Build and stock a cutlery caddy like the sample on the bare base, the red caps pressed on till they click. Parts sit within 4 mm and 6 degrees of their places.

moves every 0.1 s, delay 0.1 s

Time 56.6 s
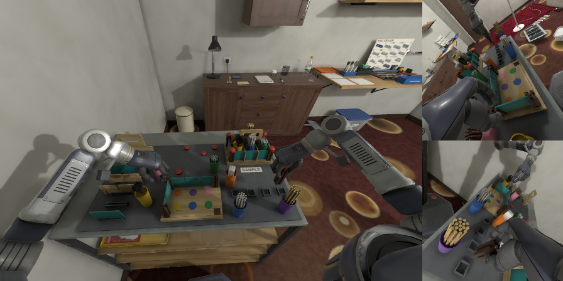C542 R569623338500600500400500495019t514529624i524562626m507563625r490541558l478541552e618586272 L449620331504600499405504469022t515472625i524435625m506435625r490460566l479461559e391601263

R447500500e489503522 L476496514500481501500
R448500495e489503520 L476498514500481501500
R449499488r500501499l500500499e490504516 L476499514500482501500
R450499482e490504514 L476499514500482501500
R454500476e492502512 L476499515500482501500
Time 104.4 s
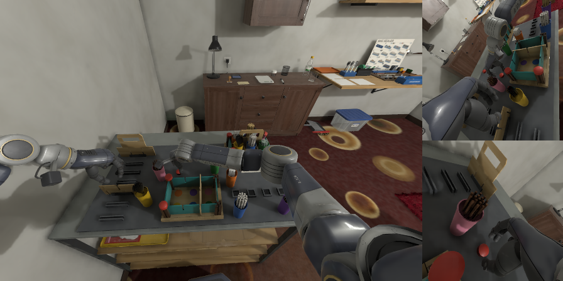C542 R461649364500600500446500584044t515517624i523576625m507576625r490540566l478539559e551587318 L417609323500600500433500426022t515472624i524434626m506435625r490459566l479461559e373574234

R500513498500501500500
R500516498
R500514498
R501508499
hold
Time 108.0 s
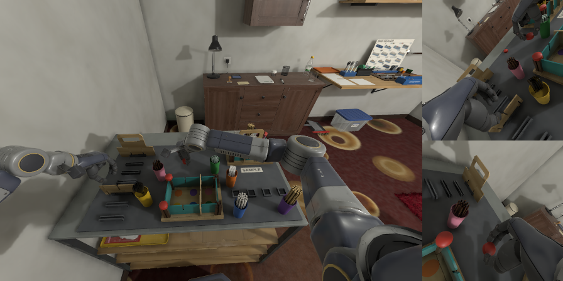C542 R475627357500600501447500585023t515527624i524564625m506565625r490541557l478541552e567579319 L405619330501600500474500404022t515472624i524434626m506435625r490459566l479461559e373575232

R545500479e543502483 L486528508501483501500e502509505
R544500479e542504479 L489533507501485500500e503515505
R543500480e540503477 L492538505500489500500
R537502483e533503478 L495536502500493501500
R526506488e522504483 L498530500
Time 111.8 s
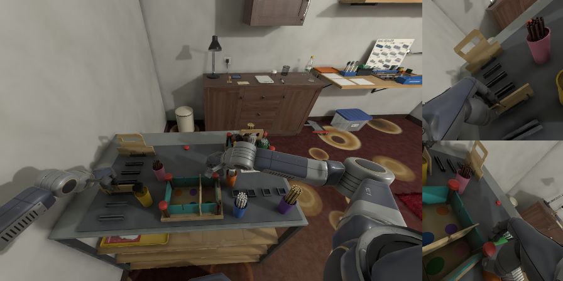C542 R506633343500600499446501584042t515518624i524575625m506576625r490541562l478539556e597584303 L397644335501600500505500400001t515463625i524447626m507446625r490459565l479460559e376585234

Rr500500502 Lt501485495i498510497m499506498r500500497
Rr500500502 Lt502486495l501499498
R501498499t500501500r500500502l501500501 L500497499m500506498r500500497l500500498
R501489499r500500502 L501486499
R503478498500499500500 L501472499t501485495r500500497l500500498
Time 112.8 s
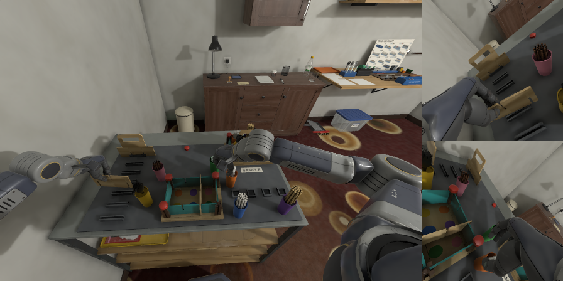C542 R516620340501600500441501581042t515518624i524575625m506576625r490540566l479540559e607576296 L398624335501600500504500400000t515462624i525449626m507447625r490459557l479459552e374575234

R544484485500492500500e528494455 L526466510500515500500
R543485486500492500500e525496453 L530477512500517500500
R542486486500492500500 L531487512500518500500
R536488487499493500500 L531493511500518500500
R527490490499495500500 L531497510500518500500e506500525
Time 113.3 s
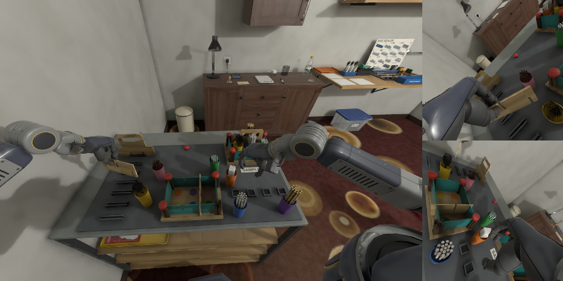C542 R539611332500600501429500571042t515518624i524575625m506576625r490540566l479540559e622573270 L411607341500600500477500403000t515462624i524449626m507447625r490458556l478458551e373568245

R515494495500497500500 L531499510501518500500e506501522
R505498498 L531500508501518499500e507503522
L531500505500518499500
L531500502500518500500
L531499500500518500500
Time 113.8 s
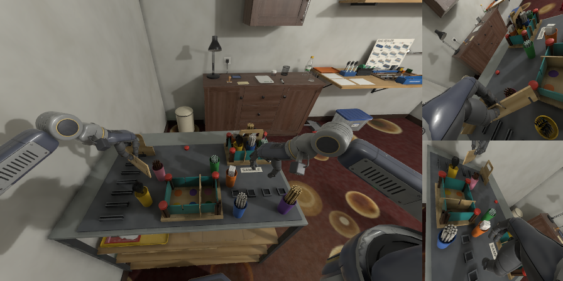C542 R547609330500600500426500567042t515518624i524575625m506576625r490540566l479540559e623574262 L429607346500600500445500416000t515462624i524449626m507447625r490458556l478458551e377569257

L531499498500518500500
L530499495500518500500
L530500492500518500500e509503516
L530500490500517500500e508501514
L529499488500517500500e509500515
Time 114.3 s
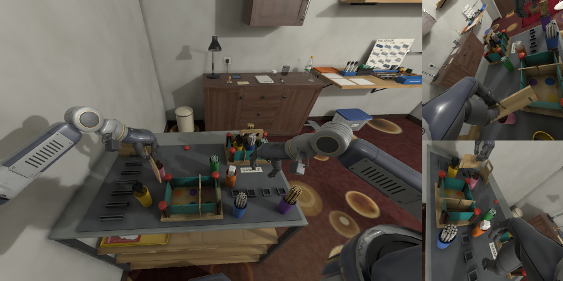C542 R547609330500600500426500567042t515518624i524575625m506576625r490540566l479540559e623574262 L445607344500600500420500440000t515462624i524449626m507447625r490458556l478458551e382571267

L529499485500518500500e509502514
L530499484500518499500e510503514
L530501483500518499500
L529503483500518500500
L529511483500518500500
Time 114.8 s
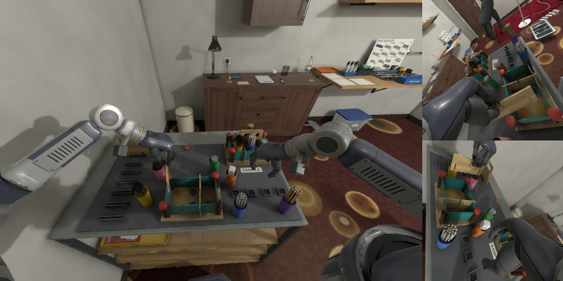C542 R547609330500600500426500567042t515518624i524575625m506576625r490540566l479540559e623574262 L462607337500600500404500470000t515462624i524449626m507447625r490458556l478458551e387573275

L527519485500516500500
L518526490500511500500e509513507
L508527494500506500500t503485495r500499499e505512502
L502517497
L500505498
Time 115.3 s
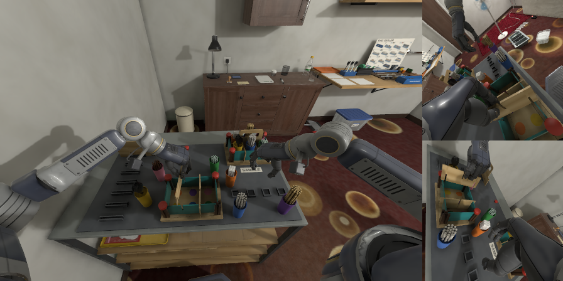C542 R546609330500600500426500567042t515518624i524575625m506576625r490540566l479540559e623574262 L473618331500600500400500495000t515462624i524449626m507447625r490458556l478458551e392579280

hold
hold
hold
hold
R498500499 L499500499
hold
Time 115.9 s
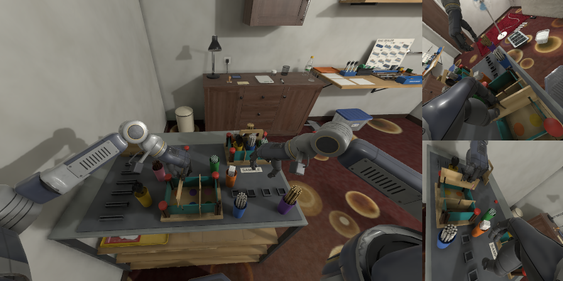C542 R546609330500600500426500567042t515518624i524575625m506576625r490540566l479540559e623574262 L474620331500600500400500495000t515462624i524449626m507447625r490457556l478458551e393579280

L499500499
hold
hold
L499501499499498497500
L499502499499496495500
L499503499499495494500
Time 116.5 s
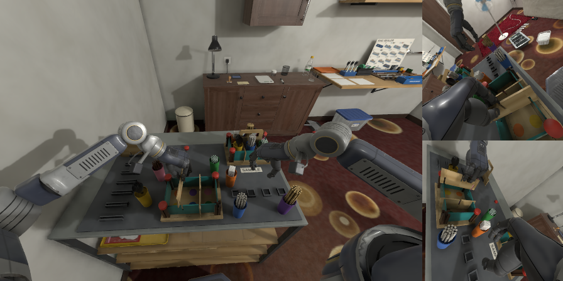C542 R546609330500600500426500567042t515518624i524575625m506576625r490540566l479540559e623574263 L473620331503600499400502493000t515462624i524449626m507447625r490457556l478458551e392580279

L499505499499496495500
L499509499499498497500
L499512499
L500513499
L500511498
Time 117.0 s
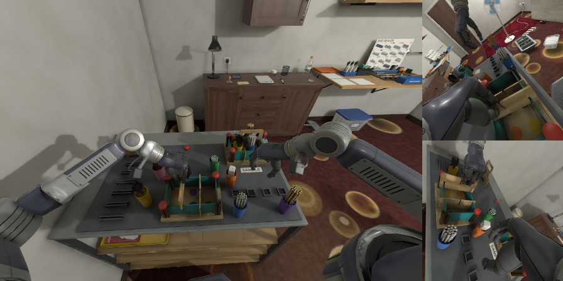C542 R546609330500600500426500567042t515518624i524575625m506576625r490540566l479540559e623574263 L473625331509600498401508488000t515462624i524449626m507447625r490457556l478458551e392586275

L500506498
L499502499
hold
hold
hold
L500501499
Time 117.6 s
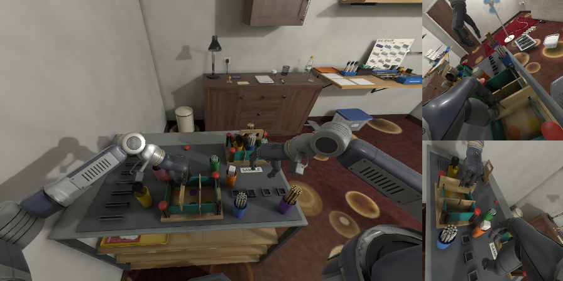C542 R546609330500600500426500567042t515518624i524575625m506576625r490540566l479540559e623574263 L473628331509600498401508488000t515462624i524449626m507447625r490457556l478458551e392588275

L500504499
L500505499e500500500
L500505499e500500500
L500505499e500501500
L500506499
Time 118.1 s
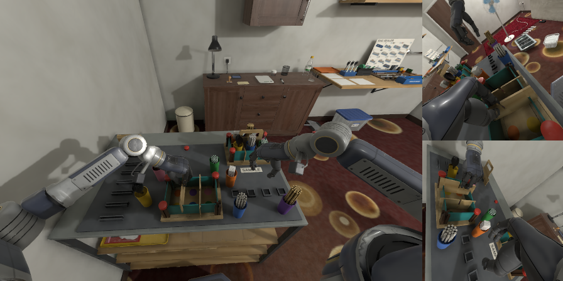C542 R546609330500600500426500567042t515518624i524575625m506576625r490540566l479540559e623574263 L474630331509600498401508488000t515462624i524449626m507447625r490457556l478458551e392588275

L499505499
L499505499
L499505499
L500505498
L500505498
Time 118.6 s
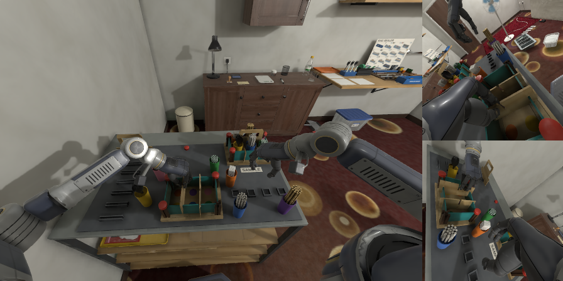C542 R546609330500600500426500567042t515518624i524575625m506576625r490540566l479540559e623574263 L473633331508600498401508488000t515462624i524449626m507447625r490457556l478458551e392590274

L500505499
L500505499
L500505499
L500505499
L500505499
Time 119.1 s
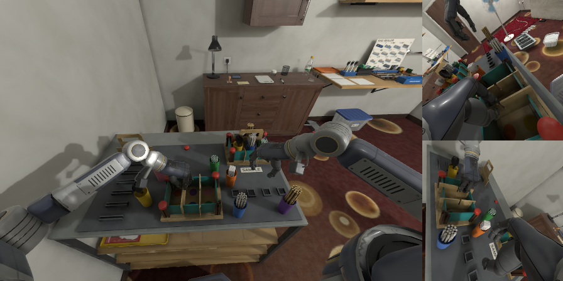C542 R546609330500600500426500567042t515518624i524575625m506576625r490540566l479540559e623574263 L474636331509600498401508488000t515462624i524449626m507447625r490457556l478458551e393592274

L499505499
L499505499
L499505499
L500505499
L500503499
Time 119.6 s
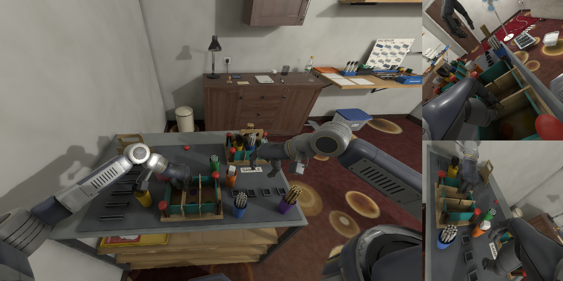C542 R546609330500600500426500567042t515518624i524575625m506576625r490540566l479540559e623574263 L474639331509600498401508488000t515462624i524449626m507447625r490457556l478458551e393593273

hold
hold
Lt502489496i498506497m499504498
Lt501497499i500502499m500501499
Lt500501500i500499500m500499500
Lt500502500i500498500m500498500
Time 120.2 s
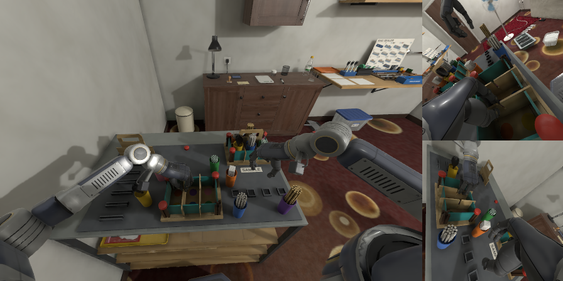C542 R546609330500600500426500567042t515518624i524575625m506576625r490540566l479540559e623574263 L474640331508600498401508488000t515463624i524448626m507447625r490457556l478458551e394594273

Lt500503500i500497500m500497500
Lt500504500i499495500m500495500r500500501
Lt500510500i499487500m500490500r500503503l500502504
Lt500506500m500491500r500502506l500501503
Li500492500r500501504l501502506
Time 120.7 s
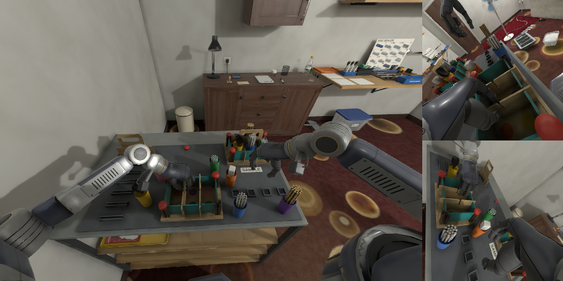C542 R546609330500600500426500567042t515518624i524575625m506576625r490540566l479540559e623574263 L474640331508600498401508488016t515470625i523439626m507438625r490459558l478460553e394594273

Li501498500r500500503
Lr500500502l501501504
Lr500500502
L500497499r500500502l500500502
L499485499r500500502e497490503
L499471498r500500502e495483505
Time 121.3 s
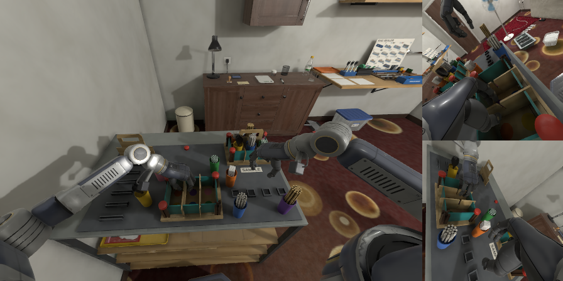C542 R546609330500600500426500567042t515518624i524575625m506576625r490540566l479540559e623574263 L474640331509600498401508488022t515472624i524434626m507435625r490459563l479461559e394594273

L499460499r500500502e495480506
L500453500e496477508
L498451503500498500500e497475509
L495453507500495500500e498475508
L489458517500491501500e498477506
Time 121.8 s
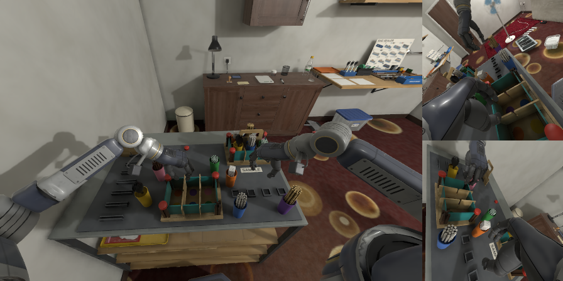C542 R546609330500600500426500567042t515518624i524575625m506576625r490540566l479540559e623574263 L473618331508600498401508487022t515472624i524434626m507434625r490460566l479461560e391582276

L483466526500487501500e500477507
L479478532499484500500e500482505
L477488536499482501500
L477495537500482501500
L477498536501482501500
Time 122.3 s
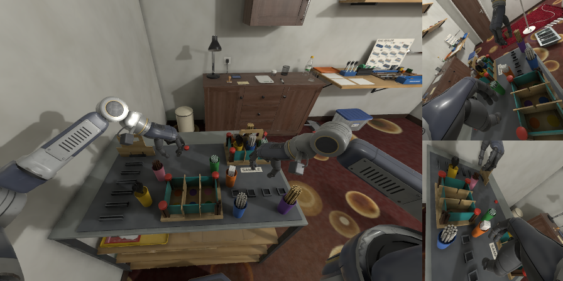C542 R546609330500600500426500567042t515518624i524575625m506576625r490540566l479540559e623574263 L464603346507600499408506462022t515472624i524434626m507434625r490460566l479461560e391571279

L475500534500482501500e503493504
L474500532500482501500e504490506
L473499530500482501500e503491504
L472499528500481501500
L469500526500481502500
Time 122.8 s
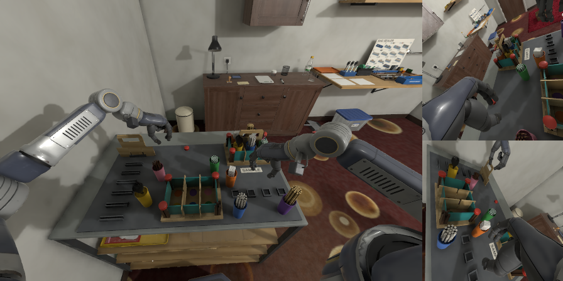C542 R546610330500600500426500567042t515518624i524575625m506576625r490540566l479540559e623574262 L451603365506600500426504433022t515472624i524434626m507434625r490460566l479461560e392567282

L467499524500482502500
L466499522500482501500
L465499519500482501500e502491503
L463499517500482501500
L461499516500482501500
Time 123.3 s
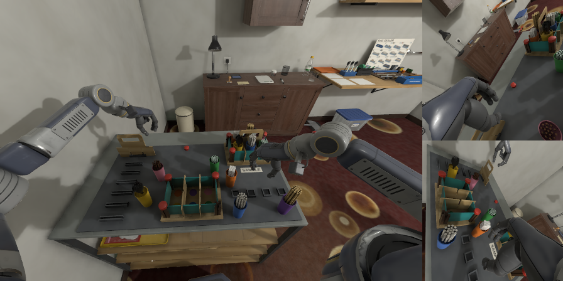C542 R546609330500600500426500567042t515518624i524575625m506576625r490540566l479540559e623574262 L432603379504600500453502412022t515472624i524434626m507434625r490460566l479461560e394564283

L460500514500482502500
L460501514500482502500
L459505513500482501500
L461512512500483501500e508499506
L466524511500485501500
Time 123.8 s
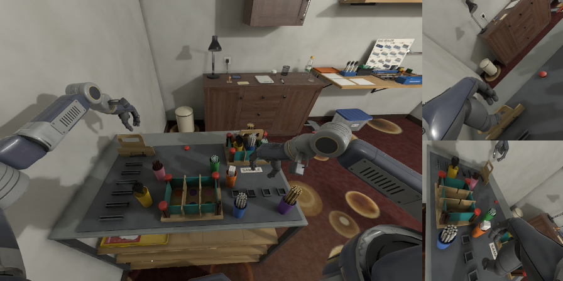C542 R546609330500600500426500567042t515518624i524575625m506576625r490540566l479540559e623574262 L410604388502600500486501401022t515472624i524434626m507434625r490460566l479461560e395562285

L474532508500488501500
L485536504500493501500
L493531501501497501500
L499517500
L500505499
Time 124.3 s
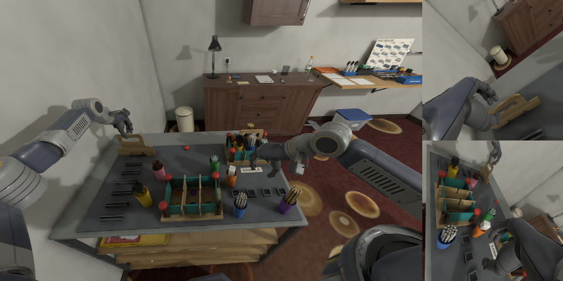C542 R546609330500600500426500567042t515518624i524575625m506576625r490540566l479540559e623574262 L398620392500600500504500400022t515472624i524434626m507434625r490460566l479461560e399568287

hold
L500499498
hold
hold
L501499498
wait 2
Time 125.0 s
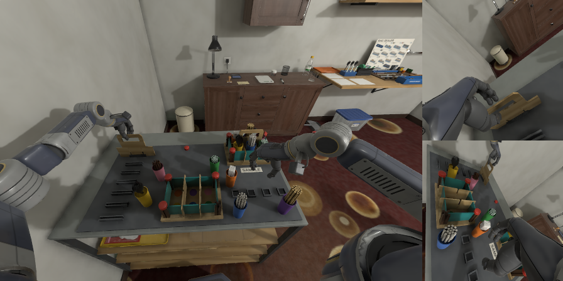C542 R546609330500600500426500567042t515518624i524575625m506576625r490540566l479540559e623574262 L398621392500600501505501400022t515472624i524434626m507434625r490460566l479461560e399569287

L500499498t500499500i500503500m500501500
Lt500495500i500507500m500505500
hold
Lt500495500i500507499m500505500
Lt500495500i500507499m500505500
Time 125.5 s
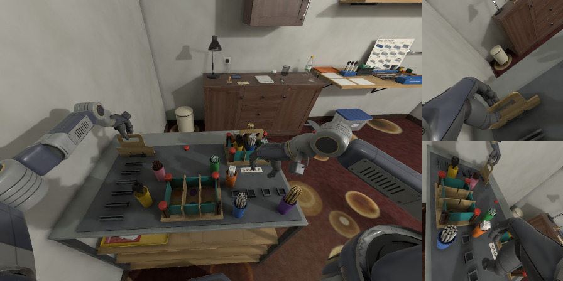C542 R546609330500600500426500567042t515518624i524575625m506576625r490540566l479540559e623574262 L398621392500600501505501400013t515468625i524441626m507439625r490460566l479461560e398569287

Lt500495500i500506500m500505500
Lt500495500i499505500m500505500
Lt500495500i499504500m500505500
Lt500500499i499501500m500505500
Lt500495498i499504499m500501499
